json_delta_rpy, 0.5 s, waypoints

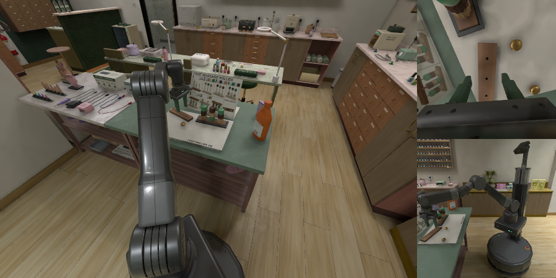R 687 -341 81, -4 -1 -100, -44 90 1, 58. Base. Head -32 43. Camera -97 -45 594, 62 -38 -68, -52 -85 0

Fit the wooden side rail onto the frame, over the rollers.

{"arm": {"position": {"x": 17.2, "y": 6.1, "z": -9.8}, "rotation": {"roll": 0.6, "pitch": -2.0, "yaw": -6.0}}, "base": {"forward": 0.1, "left": -0.1, "turn_left": 0.0}, "head": {"pan": 0.1, "tilt": 0.0}}
